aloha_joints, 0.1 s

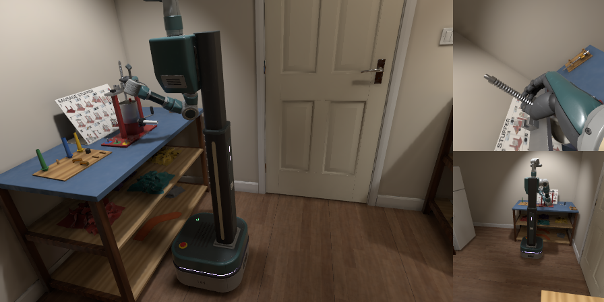R joints 11 15 -28 122 -68 -91 149, 527 -229 1093, 97 -26 1, -26 -97 -4, 10, tips 16 34 124, 24 58 126, 7 59 125, -10 43 56, -22 42 51. Torso joints 742. Base. Camera -496 1119 1349, 28 -86 -43, -96 -27 -7
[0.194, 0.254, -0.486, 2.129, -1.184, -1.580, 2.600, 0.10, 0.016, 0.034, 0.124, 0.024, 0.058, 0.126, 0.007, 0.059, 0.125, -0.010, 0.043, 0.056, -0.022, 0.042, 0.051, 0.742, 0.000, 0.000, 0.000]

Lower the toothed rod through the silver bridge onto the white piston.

[0.193, 0.258, -0.489, 2.123, -1.189, -1.578, 2.594, 0.00, 0.022, 0.057, 0.114, 0.022, 0.045, 0.121, 0.006, 0.048, 0.120, -0.010, 0.043, 0.056, -0.022, 0.042, 0.051, 0.742, 0.000, 0.000, 0.000]
